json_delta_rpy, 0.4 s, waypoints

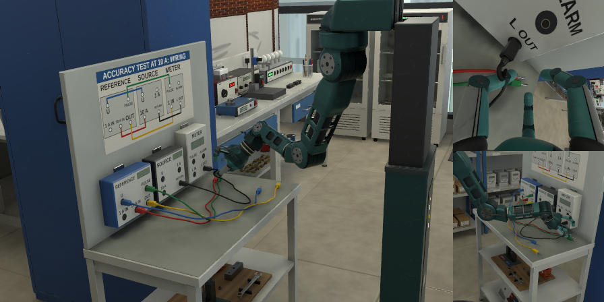R 606 -242 861, 79 -29 -54, -4 -91 42, 49, tips 0 -32 152, 28 16 153, -29 17 153. Base. Camera -275 1485 1535, 42 -86 -30, -90 -43 -5

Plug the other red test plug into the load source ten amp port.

{"arm": {"position": {"x": -4.8, "y": 1.2, "z": 2.6}, "rotation": {"roll": 0.0, "pitch": 0.0, "yaw": 0.5}, "grip": 0.36, "thumb": {"thumb_x": 0.0, "thumb_y": -3.5, "thumb_z": -0.1}, "index": {"index_x": 2.0, "index_y": 1.0, "index_z": 0.0}, "middle": {"middle_x": -1.3, "middle_y": 0.9, "middle_z": 0.0}}, "base": {"forward": -0.1, "left": 0.0, "turn_left": 0.0}}
